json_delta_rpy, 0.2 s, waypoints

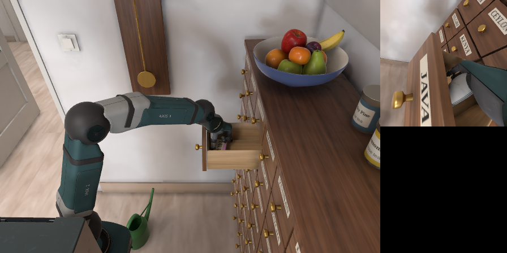R 415 -414 26, -12 -2 -99, 74 -67 -8, 67, tips 15 -9 124, 15 103 125, 6 44 74. Camera -342 -355 752, 77 6 -64, 4 -100 -4

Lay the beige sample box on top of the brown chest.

{"arm": {"position": {"x": 2.4, "y": 0.7, "z": -0.1}, "rotation": {"roll": 0.0, "pitch": 0.0, "yaw": 0.1}, "thumb": {"thumb_x": -0.1, "thumb_y": 0.2, "thumb_z": 0.1}, "index": {"index_x": 0.0, "index_y": -0.5, "index_z": -0.1}, "middle": {"middle_x": 0.0, "middle_y": 0.0, "middle_z": -0.1}}}
